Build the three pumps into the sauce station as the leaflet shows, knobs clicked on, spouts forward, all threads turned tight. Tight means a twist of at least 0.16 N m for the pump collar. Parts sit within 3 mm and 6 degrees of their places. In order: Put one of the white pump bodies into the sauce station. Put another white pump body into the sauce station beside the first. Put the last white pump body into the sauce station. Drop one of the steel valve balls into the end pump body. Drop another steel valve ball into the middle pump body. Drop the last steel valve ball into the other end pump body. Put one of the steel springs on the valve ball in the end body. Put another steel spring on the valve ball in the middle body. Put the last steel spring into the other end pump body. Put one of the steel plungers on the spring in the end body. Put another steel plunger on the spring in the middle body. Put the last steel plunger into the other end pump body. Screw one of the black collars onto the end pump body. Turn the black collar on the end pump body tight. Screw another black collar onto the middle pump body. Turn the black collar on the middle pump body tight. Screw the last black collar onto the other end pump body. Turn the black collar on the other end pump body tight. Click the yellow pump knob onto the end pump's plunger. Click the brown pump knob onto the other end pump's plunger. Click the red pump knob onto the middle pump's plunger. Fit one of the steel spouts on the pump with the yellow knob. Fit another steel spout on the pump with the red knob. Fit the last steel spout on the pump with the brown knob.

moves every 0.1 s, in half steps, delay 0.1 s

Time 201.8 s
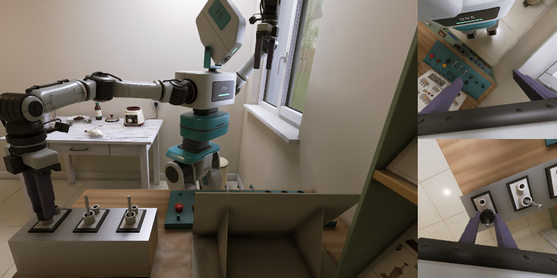C519 R401594366500600500584500445035e409523441 L565501506500600500560500580128e585468569

R500502500500602500500
R500502500500602500500
R500502502500604500500
R500502502500604500500
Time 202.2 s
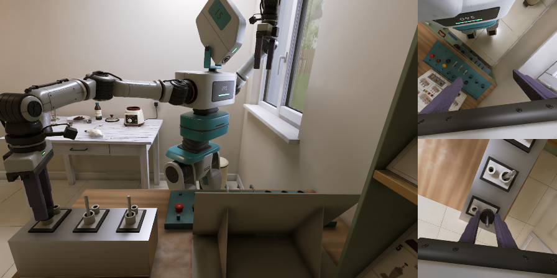C519 R401594366500600500522500402035e409522441 L565501506500600500560500580128e585468569

R500502502500602500500
R500502500500602500500
R500502500500602500500
R500502500500604500500
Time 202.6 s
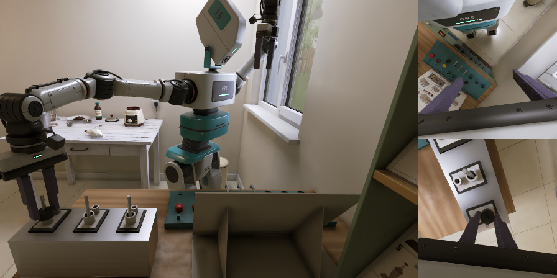C519 R401595366500600500447500415035e409521441 L565501506500600500560500580128e585468569

R500502500500604500500
R500502500500596500500
R500502500500560500500
hold
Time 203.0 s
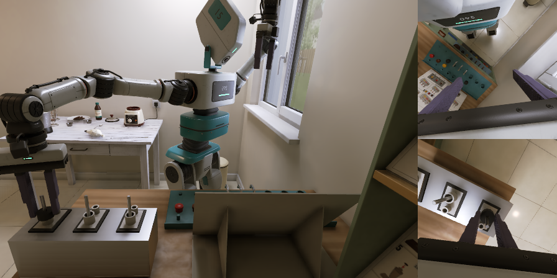C519 R401595367500600500404500471035e409520441 L565501506500600500560500580128e585468569

hold
hold
R500502500500500500510
hold
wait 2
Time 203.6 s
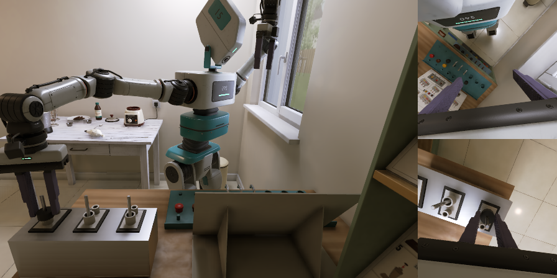C519 R401595367500600500403500474037e409520441 L565501506500600500560500580128e585468569

hold
hold
R500500500500476500500
R500500500500432500500
